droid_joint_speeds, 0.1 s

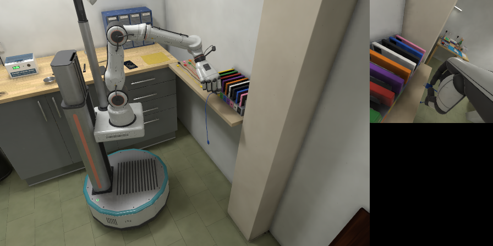R joints -3 3 106 -63 72 79, 614 -101 992, 16 -1 -99, 25 -97 5, 1, tips 25 51 154, 26 83 156, 9 64 90, -15 60 80, -31 60 73. Torso joints 394. Base. Camera 232 -1282 1728, 14 78 -61, 98 -18 -1

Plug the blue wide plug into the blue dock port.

[0.01, 0.16, 0.03, -0.06, -0.12, 0.23, 1.00, 0.000, 0.000, 0.000, 0.000, 0.000, 0.000, 0.000, 0.000, 0.000, 0.000, 0.000, 0.000, 0.000, 0.000, 0.000, 0.000, 0.000, 0.000, 0.00]
